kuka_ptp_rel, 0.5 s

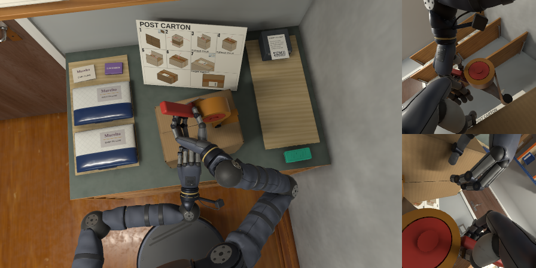R joints 32 58 6 138 56 -77 -88, 506 -317 1209, 95 -31 5, 29 79 -54, 17, tips 15 28 124, 20 60 125, 5 62 125, -13 63 122, -28 62 109. L joints 63 -17 -99 92 -47 -84 91, 432 -300 1069, 85 -44 -27, -24 13 -96, 24, tips 15 -33 122, 21 -70 125, 4 -75 125, -13 -76 122, -28 -78 109. Torso joints 672. Base. Camera 262 -232 2034, 20 -10 -97, -44 -90 0

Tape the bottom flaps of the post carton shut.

R: PTP_REL {A1 22.45, A2 -15.37, A3 -34.35, A4 0.25, A5 -21.35, A6 -16.14, A7 5.27}
R: GRIP(2.3)
L: PTP_REL {A1 -4.49, A2 0.65, A3 2.08, A4 -0.15, A5 -3.97, A6 2.79, A7 -2.13}
L: GRIP(26.1)
L: SET_thumb({thumb_x -0.9, thumb_y 9.8, thumb_z 3.3})
L: SET_index({index_x 0.0, index_y -1.3, index_z 1.2})
L: SET_middle({middle_x 0.0, middle_y 3.6, middle_z 1.1})
L: SET_ring({ring_x 0.0, ring_y 7.0, ring_z 0.0})
L: SET_little({little_x 0.0, little_y 6.3, little_z 0.0})
